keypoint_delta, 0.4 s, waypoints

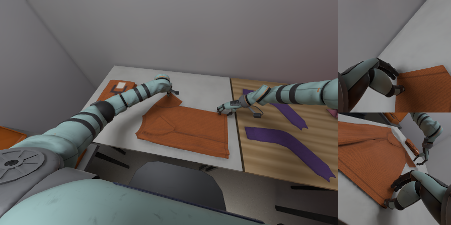R 306 558 346, 0 100 1, -96 0 27, 30, tips 13 18 104, 18 61 105, 4 61 105. L -11 558 508, 0 100 1, -19 1 -98, 26, tips 13 -20 104, 18 -58 105, 4 -59 105. Base. Head 12 52. Camera 1388, -2 84 54, 100 2 0

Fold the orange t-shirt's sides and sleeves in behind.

R501504505504499498495500498t500500500m501500499 L503504506500500493502500502t500500500i500500500m500500500 B500500500 E501499
